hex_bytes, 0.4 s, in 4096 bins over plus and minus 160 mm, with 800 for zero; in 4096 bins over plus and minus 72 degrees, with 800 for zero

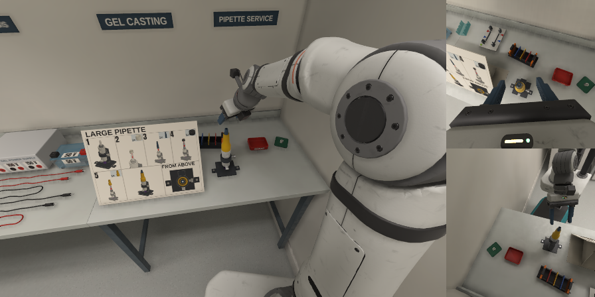R 23 376 580, -31 81 50, 84 -1 54, 66. Camera 670, 0 67 74, 100 0 0

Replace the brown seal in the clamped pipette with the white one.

80F7DF88080F7EB800654
